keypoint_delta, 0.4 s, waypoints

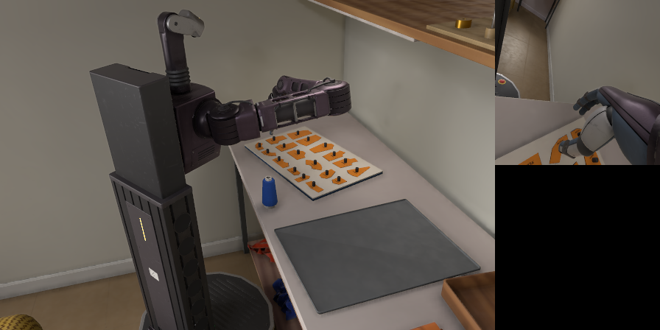R 6 651 1402, -1 100 3, -89 -2 46, 52, tips 13 7 105, 20 72 105, 5 72 105, -9 34 55, -18 33 50. Base. Camera 782, -4 49 87, 100 8 0

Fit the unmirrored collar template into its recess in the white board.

done
